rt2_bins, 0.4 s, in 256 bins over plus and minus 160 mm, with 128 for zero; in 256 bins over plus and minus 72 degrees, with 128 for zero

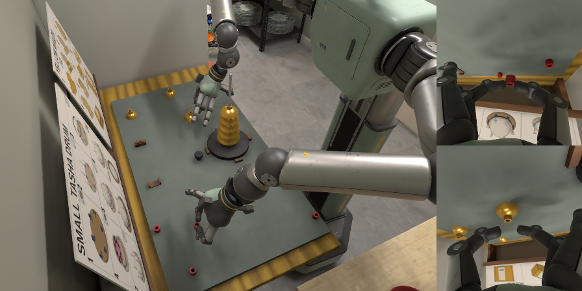R 517 -214 949, 52 -8 -85, 21 98 3, 25, tips 0 -22 129, 23 102 129, 0 20 131, -23 102 129. L 659 268 975, 50 -20 -84, 25 97 -8, 11, tips 0 17 129, 23 -91 138, 0 -12 130, -23 -91 138. Base. Camera 731 629 1680, -23 -63 -74, -94 34 0

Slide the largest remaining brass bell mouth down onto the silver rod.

0 128 128 128 128 128 128 205 128 128 128 128 128 128 128 128 128 128 128 128 98 84 183 129 127 106 255 128 126 127 128 132 131 128 130 127 128 135 132 128 128 128
